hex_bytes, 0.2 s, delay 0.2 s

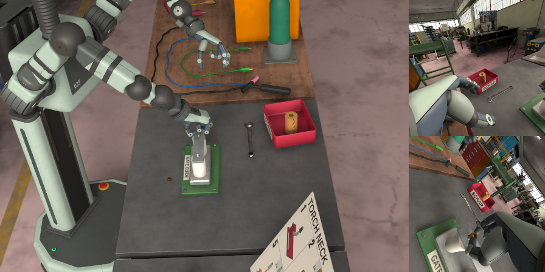R -108 1148 1355, 0 100 1, 96 0 29, 3, tips 15 27 90, 16 48 92, 6 38 53, -8 36 47. L -62 1058 1583, -4 77 -64, -100 -1 6, 60, tips 13 -3 104, 20 -75 106, 5 -76 106, -9 -34 55. Base. Camera 1247, -5 65 76, 100 8 0

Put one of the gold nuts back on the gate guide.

7FE7FB7EF800800800FFF80080080080080080080080080080080080080080080080080080041E800800800800800800800800800800800800800800800
